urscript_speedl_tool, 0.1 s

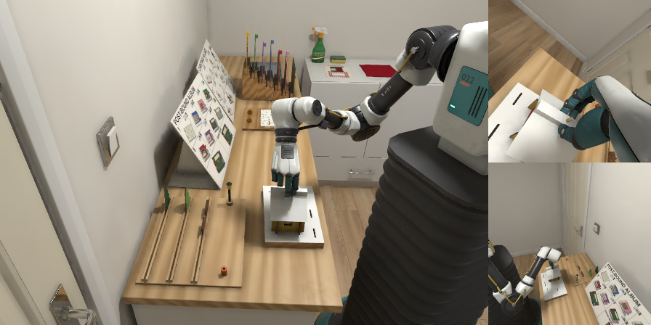R 130 656 802, -1 100 -1, -3 -1 -100, 11, tips 15 32 124, 23 58 125, 6 58 125, -10 42 56, -22 42 51. Base. Camera 810, 0 57 82, 100 0 0

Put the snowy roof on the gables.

speedl(in_tool([0.004, 0.005, 0.021, -0.04, 0.16, 0.00]), a=5)
rq_move(255)
set_thumb([0.000, 0.000, 0.000])
set_index([0.000, 0.000, 0.000])
set_middle([0.000, 0.000, 0.000])
set_ring([0.000, 0.000, 0.000])
set_little([0.000, 0.000, 0.000])
set_base([0.000, 0.000, 0.00])
